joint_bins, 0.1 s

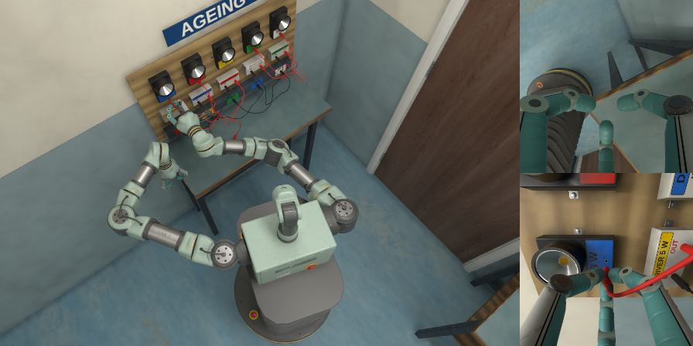R joints 82 -17 -66 69 14 -76 -62, 678 247 1139, 95 31 0, -16 48 -87, 6, tips 0 -10 146, 9 7 147, -10 6 146. L joints 105 58 -102 101 -117 108 26, 484 350 900, 1 0 -100, 95 32 1, 29, tips 0 22 132, 19 -11 133, -20 -12 132. Torso joints 263. Base. Camera -294 160 2298, 44 -11 -89, -31 -95 -3

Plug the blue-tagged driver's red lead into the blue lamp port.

129 127 127 124 127 132 128 0 128 128 128 128 128 128 128 128 128 128 128 128 128 128 128 128 52 128 128 128 128 128 128 128 128 128 128 128 128 128
